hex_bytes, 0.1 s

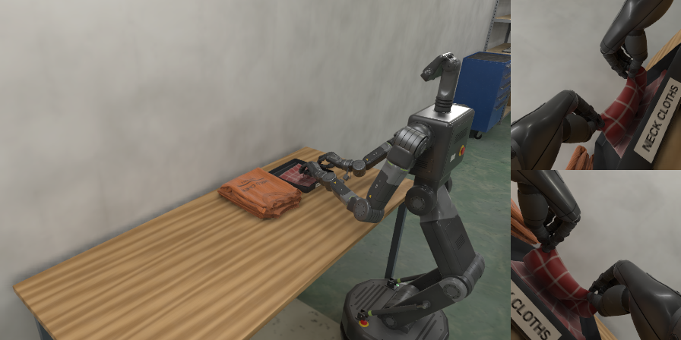R 364 916 1993, -63 57 53, -58 -79 16, 0, tips 20 45 123, 20 59 127, 3 48 124, -12 47 122, -28 49 109. L 275 919 1888, -54 61 58, 6 71 -70, 0, tips 14 -56 119, 22 -50 125, 4 -54 127, -13 -47 121, -28 -49 109. Base. Camera 992, 1 43 90, 100 -2 0

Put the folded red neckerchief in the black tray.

7FF7EC7FD800800800FFF80080080080080080080080080080080080080080080080880E7FA800800800FFF800800800800800800800800800800800800800800800800800800
